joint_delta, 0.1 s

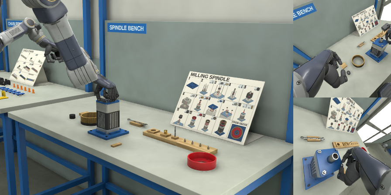R joints -5 30 -53 71 -13 -97 98, 479 -33 1010, -1 0 -100, 70 -72 0, 6, tips 17 32 106, 19 62 108, 6 43 72, -10 40 63, -22 40 56. L joints 76 38 -52 89 66 -86 -21, 462 352 1152, -8 -33 -94, -97 25 -1, 8, tips 18 -30 106, 18 -64 108, 6 -43 74, -10 -40 66, -21 -39 59. Torso joints 842. Base. Camera -478 -1222 1382, 70 68 -22, 70 -71 1

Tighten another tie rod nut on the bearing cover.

R657423414609474663239494t501505500i499495500m500500502r499500503l501499504 L500501500498500501499501t500500500i499500500m500500500r500500499l500500500 B500500500
